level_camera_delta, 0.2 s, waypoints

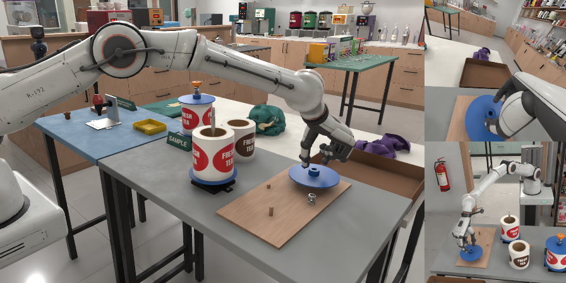R 309 416 856, -9 96 25, 95 0 32, 28, tips 22 32 177, 22 101 178, 9 62 106, -14 57 94, -30 56 84. Camera 507, 0 38 92, 100 0 0

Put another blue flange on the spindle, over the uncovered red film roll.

R501501500500500500501t500500500i500500500m500500500r500500500l500500499
